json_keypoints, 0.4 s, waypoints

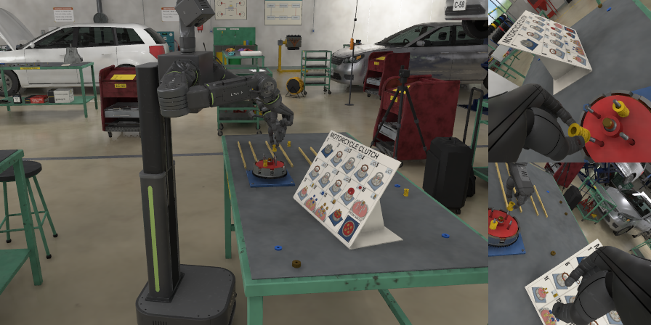R 455 -296 1138, 0 0 -100, 64 77 0, 15, tips 13 20 104, 13 58 105, 5 36 62, -8 34 55, -18 33 50. L 417 28 994, 0 0 -100, -67 74 0, 6, tips 13 -26 104, 13 -50 105, 6 -38 53, -9 -35 47, -18 -35 43. Base. Camera 538 -1776 1504, -13 94 -31, 99 14 0
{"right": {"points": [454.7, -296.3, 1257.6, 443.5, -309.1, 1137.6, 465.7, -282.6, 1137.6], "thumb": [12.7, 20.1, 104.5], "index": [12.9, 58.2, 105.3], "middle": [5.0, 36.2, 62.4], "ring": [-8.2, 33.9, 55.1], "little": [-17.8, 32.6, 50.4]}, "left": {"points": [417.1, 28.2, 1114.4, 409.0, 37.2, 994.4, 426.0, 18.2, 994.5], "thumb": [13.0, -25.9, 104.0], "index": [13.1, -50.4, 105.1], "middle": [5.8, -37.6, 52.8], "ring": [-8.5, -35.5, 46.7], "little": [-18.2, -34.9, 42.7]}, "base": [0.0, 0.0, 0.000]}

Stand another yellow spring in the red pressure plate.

{"right": {"points": [454.9, -296.4, 1257.5, 443.7, -309.4, 1137.4, 466.0, -282.7, 1137.5], "thumb": [13.2, 20.4, 104.4], "index": [12.8, 58.1, 105.2], "ring": [-8.2, 33.5, 55.3], "little": [-17.6, 32.7, 50.5]}, "left": {"points": [415.8, 28.0, 1092.2, 409.4, 35.1, 972.2, 422.7, 20.1, 972.3], "thumb": [14.0, -37.7, 100.2], "index": [14.7, -39.2, 101.1], "middle": [5.8, -37.6, 52.7], "ring": [-8.9, -34.9, 47.4], "little": [-17.9, -34.9, 42.7]}, "base": [0.0, -0.1, 0.000]}
